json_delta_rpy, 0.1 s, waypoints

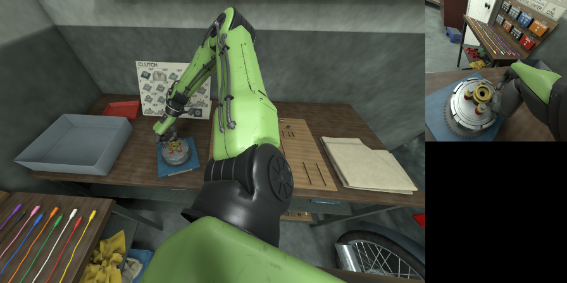R 425 -348 95, -5 11 -99, 48 87 7, 5, tips 17 32 106, 18 62 108, 7 43 72, -10 41 63. Base. Head -66 52. Camera 81 -69 610, 25 -56 -79, -91 -41 0

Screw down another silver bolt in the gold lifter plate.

{"arm": {"position": {"x": -0.4, "y": 0.1, "z": 1.0}, "rotation": {"roll": -0.6, "pitch": -0.5, "yaw": 1.8}, "grip": 0.06, "thumb": {"thumb_x": 0.1, "thumb_y": -0.5, "thumb_z": -0.2}, "index": {"index_x": -0.3, "index_y": -0.1, "index_z": -0.1}, "middle": {"middle_x": 0.0, "middle_y": 1.0, "middle_z": 1.5}, "ring": {"ring_x": 0.0, "ring_y": -1.0, "ring_z": 3.0}}, "head": {"pan": 0.4, "tilt": 0.0}}
